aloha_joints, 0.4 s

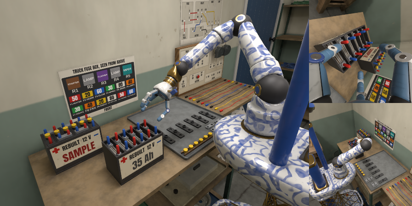R joints 38 51 69 122 16 19 -41, 420 309 254, -2 80 -60, 76 40 52, 101, tips 0 -59 147, 51 29 147, -51 29 147. Torso joints 593. Base. Camera -193 747 666, 71 -55 -45, -63 -78 -4
[0.655, 0.889, 1.208, 2.138, 0.272, 0.324, -0.719, 0.71, 0.000, -0.059, 0.147, 0.051, 0.029, 0.147, -0.051, 0.029, 0.147, 0.593, 0.000, 0.000, 0.000]

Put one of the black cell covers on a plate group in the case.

[0.508, 0.573, 1.010, 2.031, 0.069, 0.583, -0.757, 0.52, 0.000, -0.050, 0.147, 0.035, 0.020, 0.147, -0.035, 0.020, 0.147, 0.592, 0.000, 0.000, 0.000]
